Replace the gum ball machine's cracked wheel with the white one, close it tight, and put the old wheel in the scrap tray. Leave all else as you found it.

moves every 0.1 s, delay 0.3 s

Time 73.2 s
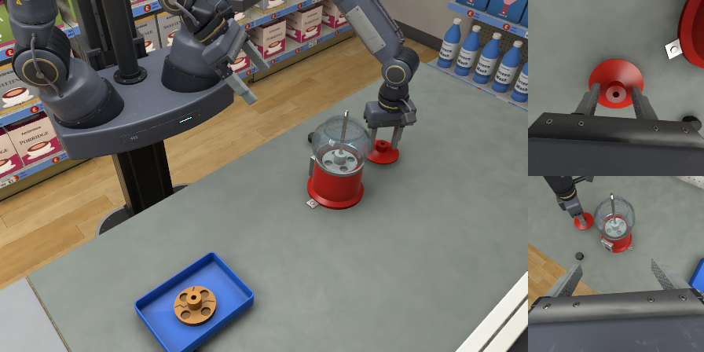C544 R496633456563577487480500402110e393547473 L573694478500600500401500488050e523580505

hold
hold
hold
hold
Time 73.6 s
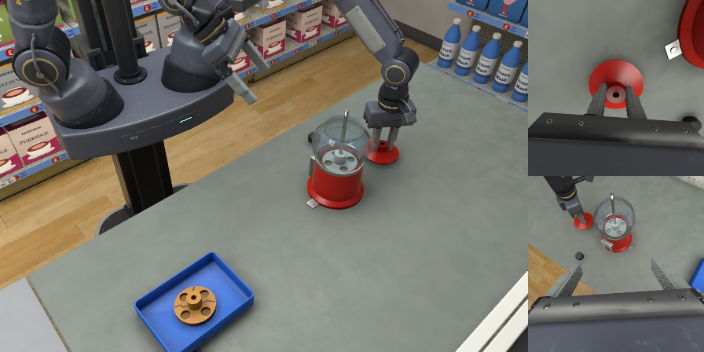C544 R496633456563577487480500402110e393547473 L573694478500600500401500488028e523580505

hold
L499492501e497497498
L499483501
L498469500
L498457500
L499448500
L499444500
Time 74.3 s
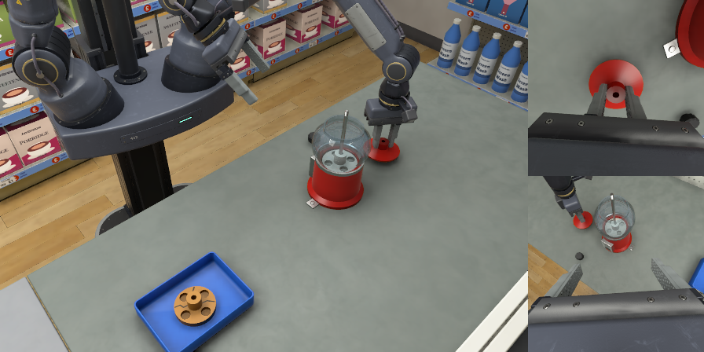C544 R497633456563577487480500402110e393547473 L573689478500600500401500488027e521577506

L499442500
L499443500
L497443499
L495443497
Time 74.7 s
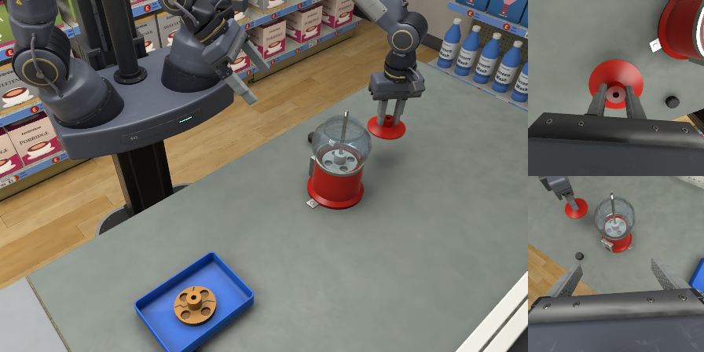C544 R496633456563577487480500402110e393547473 L573671478501600500401500488027e515569510

L488447490
L480453482
L470466473
L463478467
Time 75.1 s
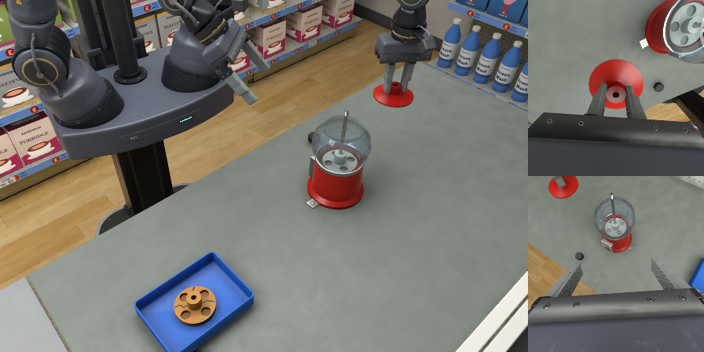C544 R496633456563577487480500402110e393547473 L572647477500600500401500488027e509562516

L460489464
L458497462
L458502462e487498484
L461503465e487499483
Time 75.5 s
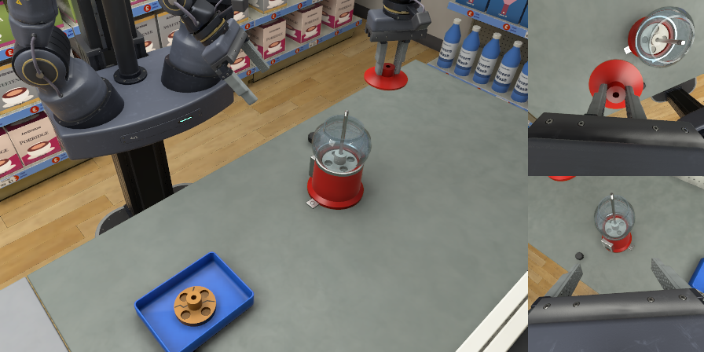C544 R496633456563577487480500402110e393547473 L560632465501600500401501488027e501557515

L470505475
L481507484
L492504493
L496501498
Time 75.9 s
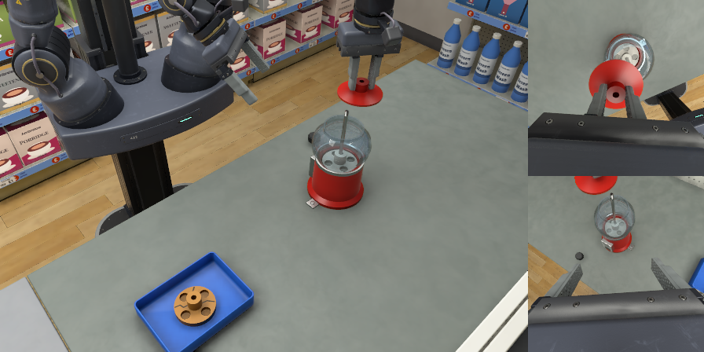C544 R496633456563577487480500402110e393547473 L544633449501600500401501488027e496557509

hold
L499499501
hold
hold
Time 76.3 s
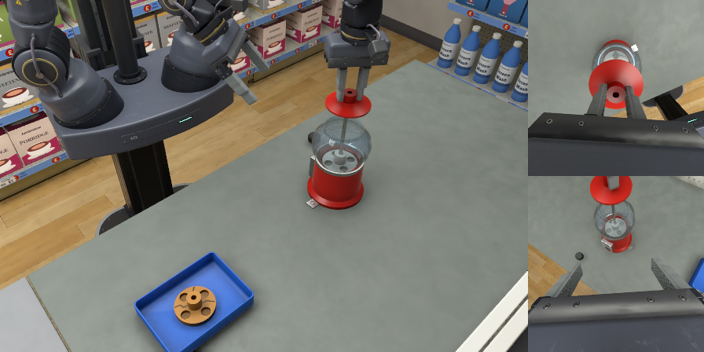C544 R496633456563577487480500402110e393547473 L541635447500600500401500488027e496557508

hold
L500499500
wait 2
L498499501
hold
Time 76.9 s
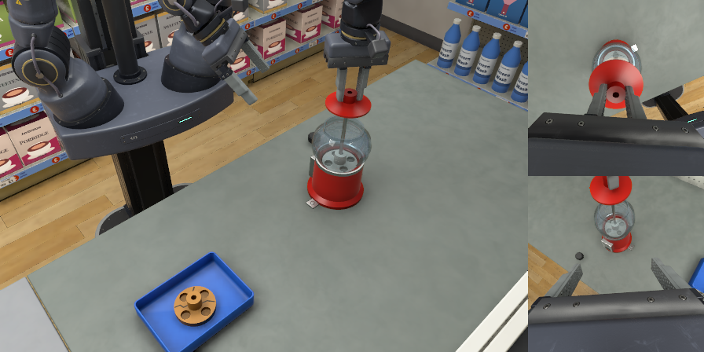C544 R496633456563577487480500402110e393547473 L541635446500600500401500488027e496557508

L498501501
L498504501
L498508501
L498511501
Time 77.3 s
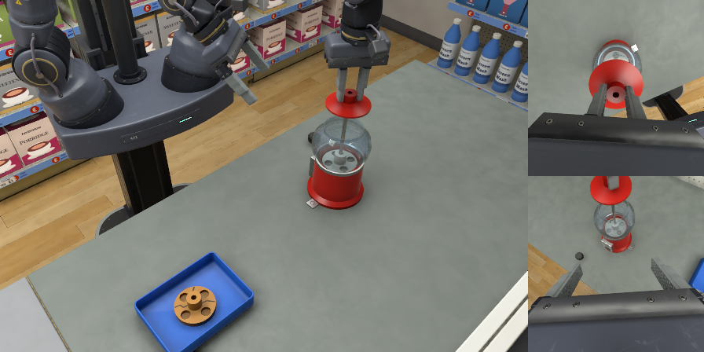C544 R496633456563577487480500402110e393547473 L541635447500600500401500488027e496557508

L499515500
L499519500
L499520501
L499515501
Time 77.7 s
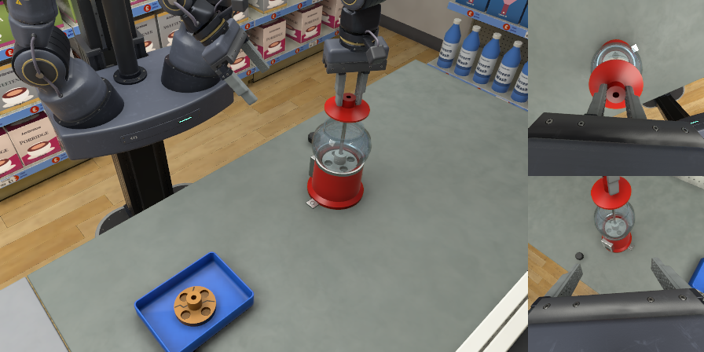C544 R496633456563577487480500402110e393547473 L541638447500600500401500488027e496557508

L499510501
L499508500
L498506500500500500522
hold
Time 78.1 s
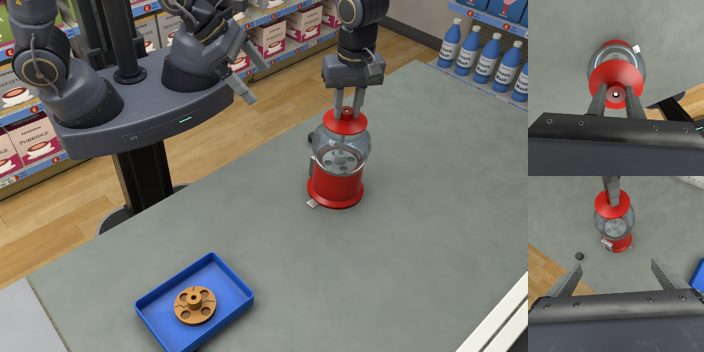C544 R496633456563577487480500402110e393547473 L541646447500600500401500488027e497559506

L499500501
hold
hold
hold
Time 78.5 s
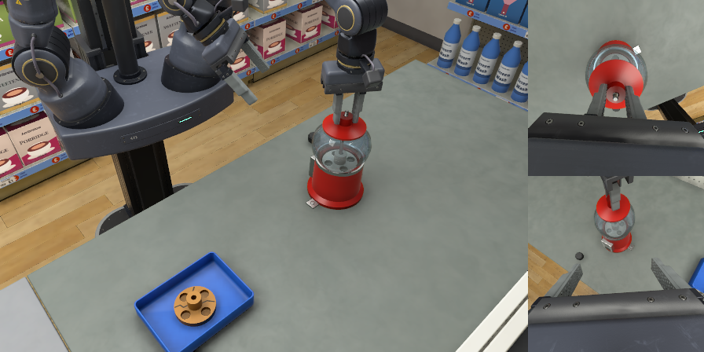C544 R496633456563577487480500402110e393547473 L541649447500600500401500488037e498559505

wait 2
L499490500
L499481501
L498471505500499500500
L496468511500497500500
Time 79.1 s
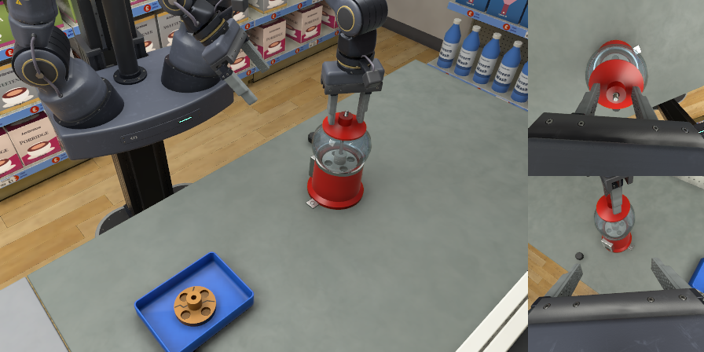C544 R496633456563577487480500402110e393547473 L541649447500600500401500488049e498559505

L493476526500493500500
L490489542500489500500
L489497552500487500500
L488500556500486500500
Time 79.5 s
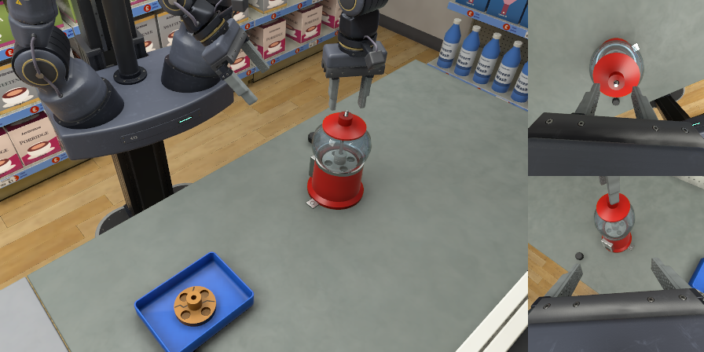C544 R496633456563577487480500402110e393547473 L540639449500600500401500487049e496557509

L488507555500484500500
L488515553501483500500
L490528545501482500500
L492539534500482500500
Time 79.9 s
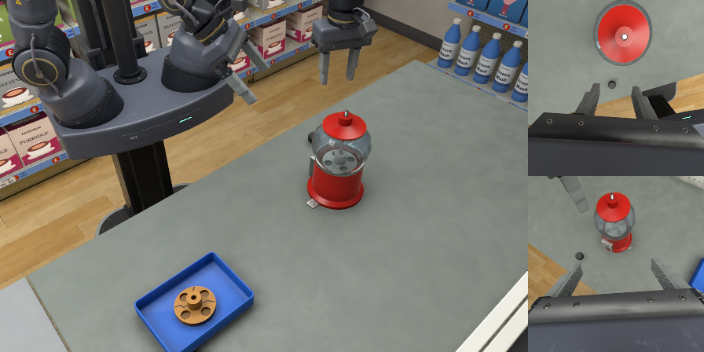C544 R496633456563577487480500402110e393547473 L535637471500600499406500467049e490550533

L495548523500483500500
L496553512500485500500
L498556505500486500500
L498556501500487500500
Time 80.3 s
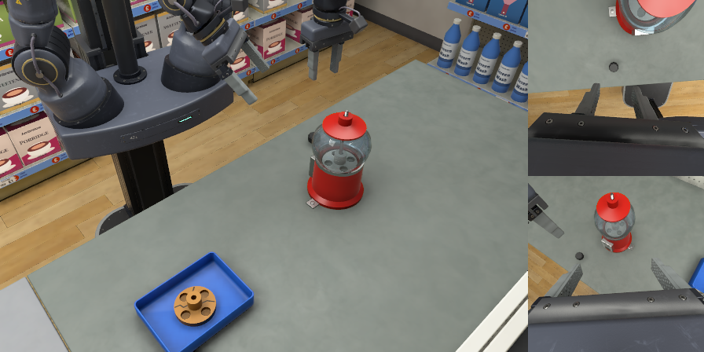C544 R496633456563577487480500402110e393547473 L532648487500600500416500446049e489550540

L499554501500487500500
L499551501500489500500
L499539500500493500500
L498525500500497500500
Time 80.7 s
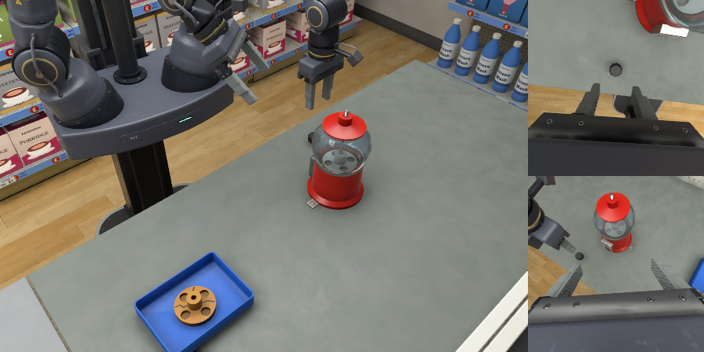C544 R496633456563577487480500402110e393547473 L531671490500600500429500429049e495553526

L499511500
hold
hold
hold
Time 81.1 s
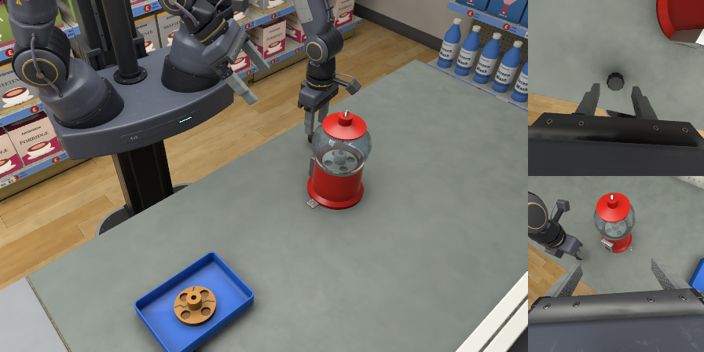C544 R497633456563577487480500402110e393547473 L531688491499600501438500422049e504560513

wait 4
L498504500
L498510501
L499515501
L499516501
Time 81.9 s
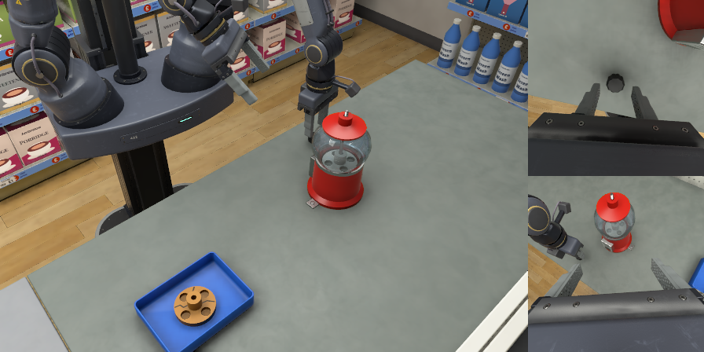C544 R496633456563577487480500402110e393547473 L531689490500600500438500422049e504561512

L499514500
L499510500
L499505500
hold
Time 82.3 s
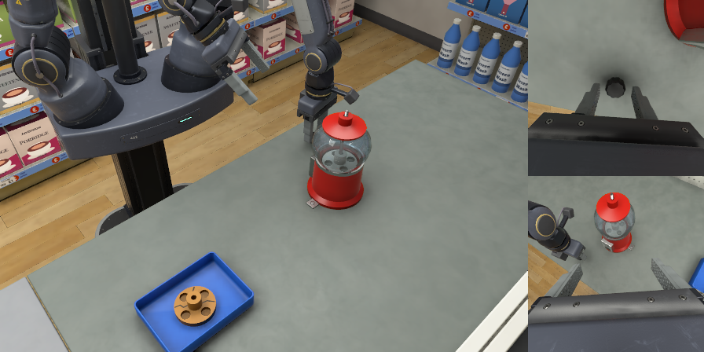C544 R496633456563577487480500402110e393547473 L531695491500600500438500422049e508564509

L499499500
L499499501500499499470
hold
L499499500500500500500
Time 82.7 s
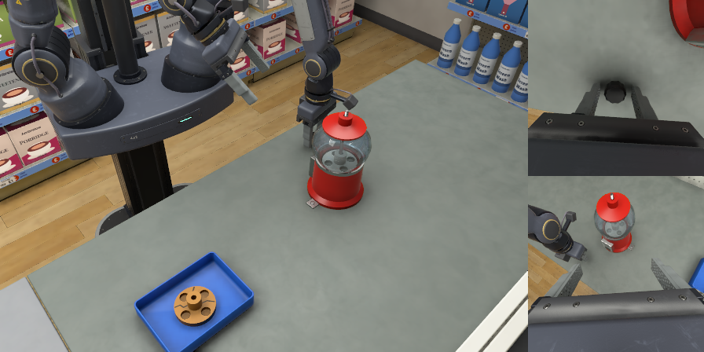C544 R496633456563577487480500402110e393547473 L531698490500600500438500422049e509566507

hold
hold
hold
hold
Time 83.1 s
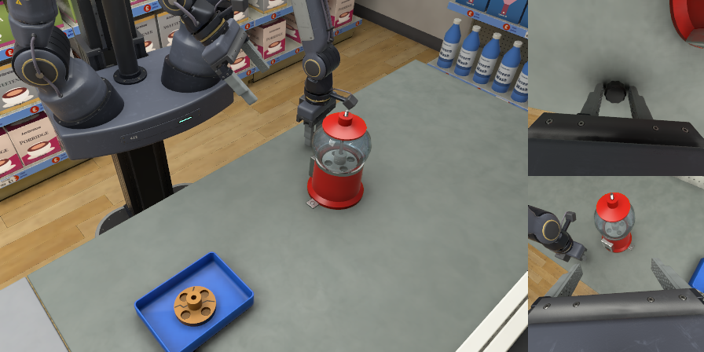C544 R496633456563577487480500402110e393547473 L531698490500600500438500421032e509566507

hold
L499493500500498500500
L499486500500495500500
L499476501500483500500
L499467501500470500500
L498456500500463500500e465476512
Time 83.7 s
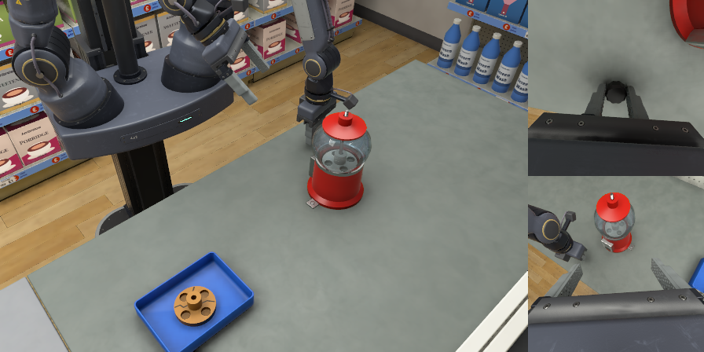C544 R497633456563577487480500402110e393547473 L531696490500600500440500420032e507564508

L498448500500461500500
L499445500500462500500
L499444500500462500500
L500444499500462500500
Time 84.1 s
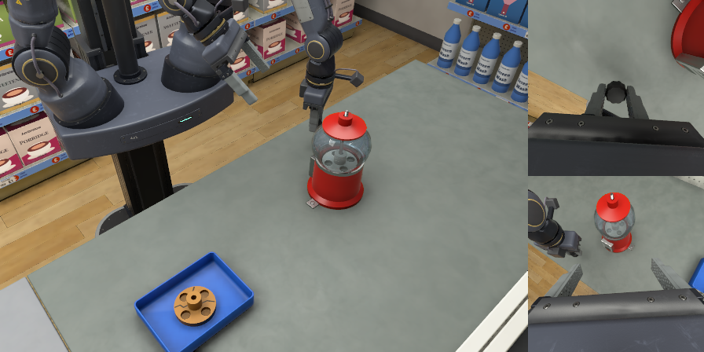C544 R497633456563577487480500402110e393547473 L531684491500600500472500404032e498557512

L500445498501462500500
L501446492501456500500
L502452485501451500500
L504460476501447500500
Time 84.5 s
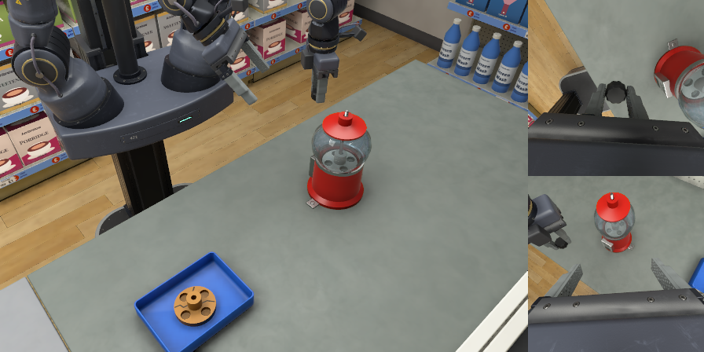C544 R496633456563577487480500402110e393547473 L531658490500600499534499406032e483548528

L506471469501447499500e479501458
L507481462500446499500e480507443
L508489457500446499500
L509496453500445500500
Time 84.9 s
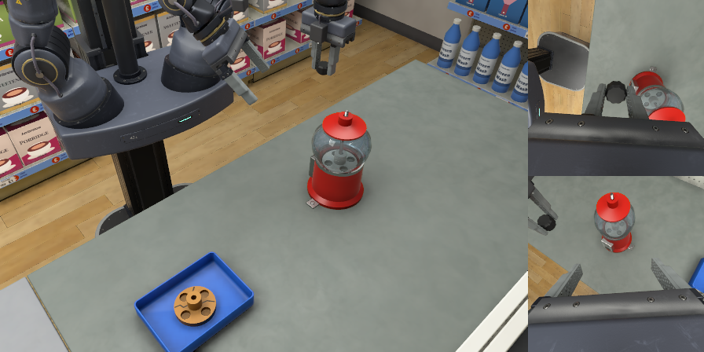C544 R496633456563577487480500402110e393547473 L532641484499600500582500443032e478547528

L509500452499447500500
L509502453499449499500
L508503457499454499500
L505505469500470500500
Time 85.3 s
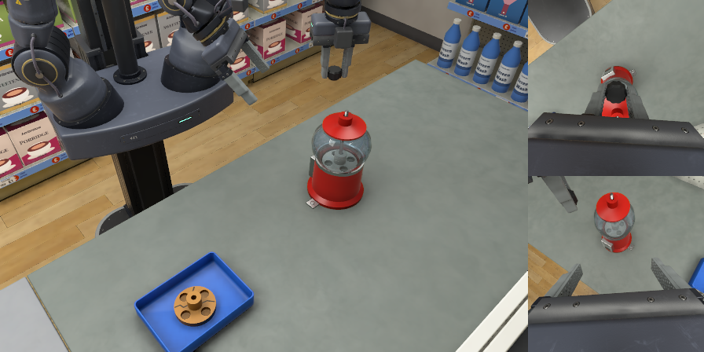C544 R496633456563577487480500402110e393547473 L536636467500600501598500519032e471552502

L503507480500485500500
L501504491
L500501498
L499499501499500500500
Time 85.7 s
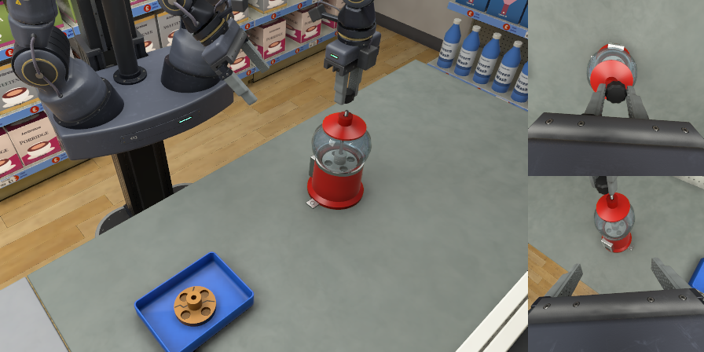C544 R496633455563577487480500402110e393547473 L540638448500600501567500574032e472565482

hold
hold
L499503501
L499507501
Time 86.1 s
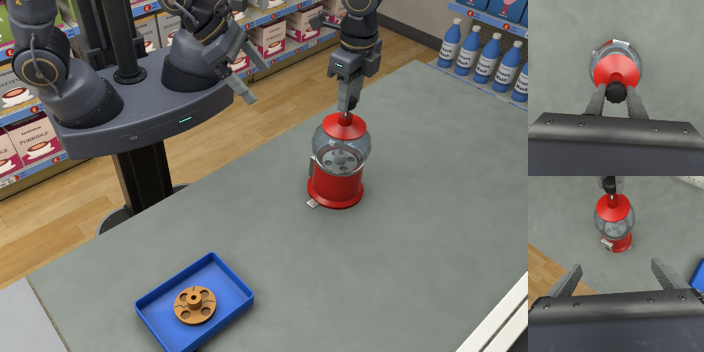C544 R496633456563577487480500402110e393547473 L541639446500600500565500576032e472565481

L499510501
L499509501
L499505501
hold
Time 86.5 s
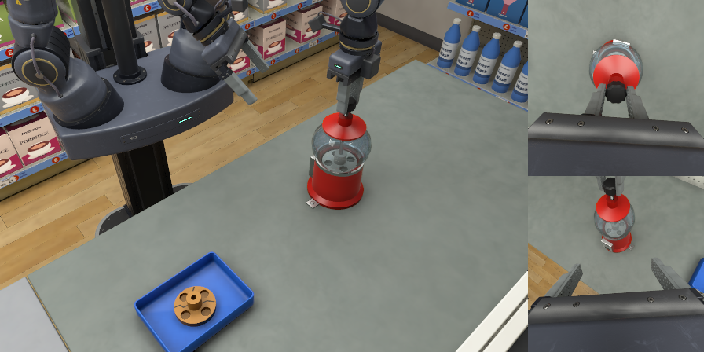C544 R496633456563577487480500402110e393547473 L541641447500600500565500576032e472566481

hold
L499500501500524500500
L499500500500549500500
L499500500500559500500
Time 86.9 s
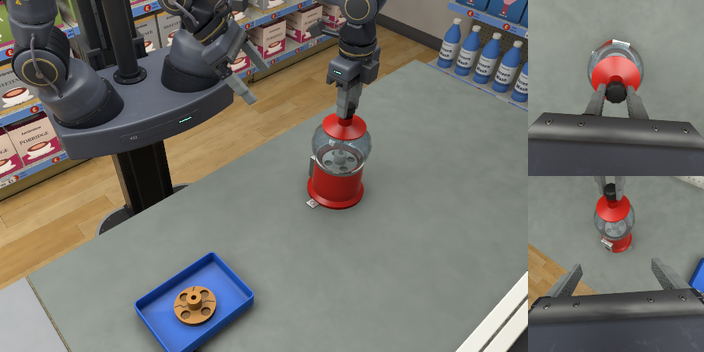C544 R496633456563577487480500402110e393547473 L541643447500600500565500576032e472566480

L499500500500559500500
L499500500500560500500
L499500500500561500500
L499500500500561500500
